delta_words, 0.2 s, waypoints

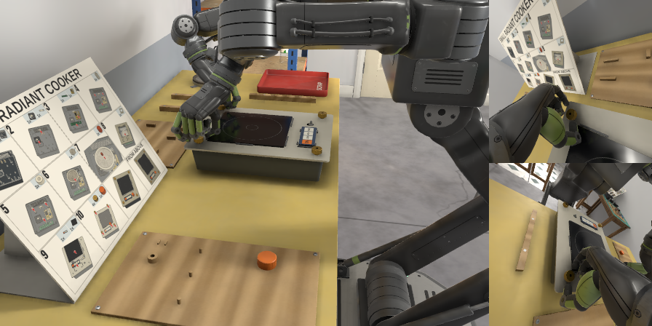R -65 436 1121, -1 100 -1, 80 0 -60, 20, tips 17 22 106, 17 72 108, 6 44 74, -10 40 66, -21 39 59. L -106 435 916, 0 100 0, 84 0 54, 20, tips 17 -23 107, 17 -72 107, 7 -43 74, -10 -40 66, -22 -39 59. Base. Camera 506, 0 47 88, 100 0 0

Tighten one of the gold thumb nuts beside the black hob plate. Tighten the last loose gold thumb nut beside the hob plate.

R down 3 tipaway 1 ccw 15 open 1t500500500i500501500m500500500r500500499l500500500 L right 2 down 3 tipnear 1 ccw 15 open 1t500500500i500499500m500500500r500500500l500500501 B500500500
